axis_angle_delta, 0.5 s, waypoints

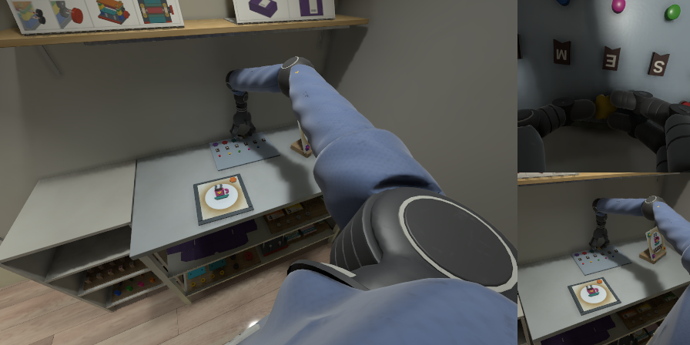R 950 -661 821, 3 -1 -100, 29 96 0, 16, tips 0 -22 159, 15 17 161, -15 16 160. Camera 120 -63 1492, 54 -48 -69, -66 -75 0

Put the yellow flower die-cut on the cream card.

position: -0.2 0.2 0.9; gripper: 1.4; thumb: 0.0 0.1 -0.1; index: 0.0 0.0 -0.1; middle: 0.0 -0.1 -0.1
